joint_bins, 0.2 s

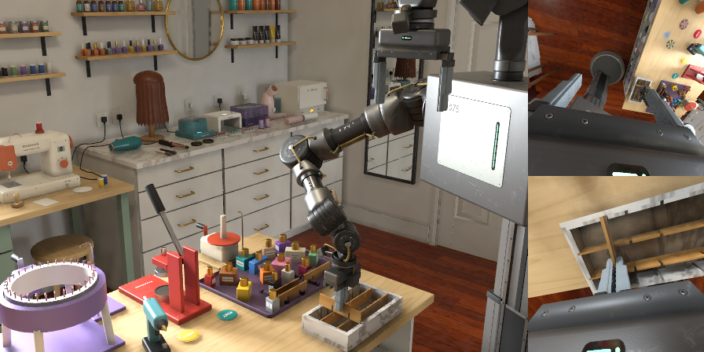R joints 57 40 -113 116 -60 -43 44, 292 -274 83, 2 -4 -100, -90 -44 0, 3. L joints 161 16 -123 105 -65 63 -160, 400 149 724, 0 0 -100, 45 -89 0, 110. Torso joints 914. Base. Camera 981 989 881, -33 -90 -28, -94 35 -1

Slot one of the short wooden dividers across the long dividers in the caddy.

127 129 127 127 131 127 120 1 128 128 128 128 128 128 128 255 128 128 128 128
